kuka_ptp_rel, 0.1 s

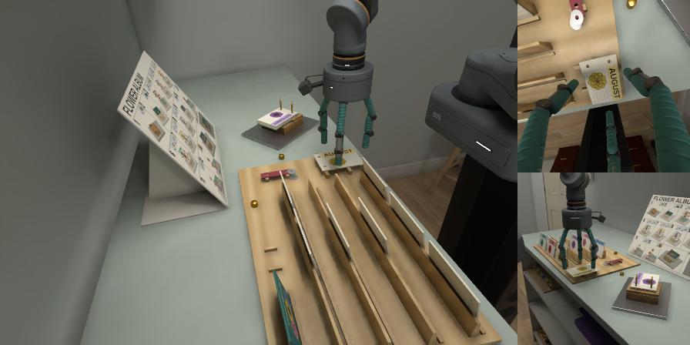R joints -69 118 28 118 -10 39 93, 332 -99 53, 0 0 -100, 48 -87 0, 100. Torso joints 748. Camera 606 514 461, -9 -81 -58, -98 17 -9

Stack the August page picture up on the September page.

PTP_REL {A1 -0.04, A2 -0.01, A3 0.68, A4 0.02, A5 0.22, A6 -0.82, A7 0.29}
